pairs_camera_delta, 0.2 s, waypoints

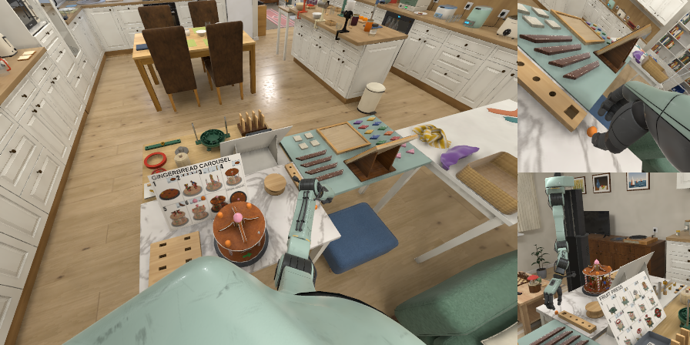R 300 148 1019, 0 64 77, 87 -38 31, 38, tips 20 28 149, 31 85 150, 8 85 150, -14 48 80. Base. Head 54 50. Camera 939, 0 -64 -77

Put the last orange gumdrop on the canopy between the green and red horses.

position x=+0 y=+8 z=+9 rotation rx=+0.0 ry=-0.3 rz=-0.1 grip=-1 thumb thumb_x=+0 thumb_y=+0 thumb_z=+0 index index_x=+0 index_y=+0 index_z=+0 middle middle_x=+0 middle_y=+0 middle_z=+0 ring ring_x=+0 ring_y=+0 ring_z=+0 | base forward=+0 left=+0 turn_left=+0.0
